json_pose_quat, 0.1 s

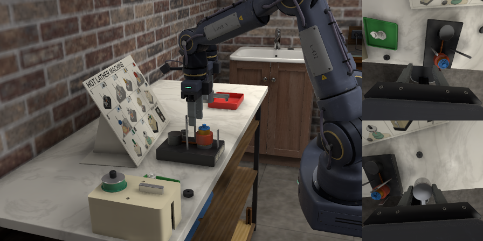R 512 -180 159, 0 0 -100, -1 -100 0, 47. L 476 66 158, 0 0 -100, -1 -100 0, 52. Base. Camera 132 1123 555, 32 -88 -34, -94 -34 -3
{"right": {"position": [0.512, -0.180, 0.159], "rotation": [0.000, 1.000, -0.003, 0.001], "gripper": 0.047}, "left": {"position": [0.476, 0.066, 0.158], "rotation": [0.000, 1.000, -0.004, 0.001], "gripper": 0.052}, "base": [0.000, 0.000, 0.000]}

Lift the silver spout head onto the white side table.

{"right": {"position": [0.513, -0.187, 0.107], "rotation": [0.001, 1.000, -0.003, 0.001], "gripper": 0.037}, "left": {"position": [0.473, 0.016, 0.156], "rotation": [0.002, 1.000, -0.005, 0.002]}}
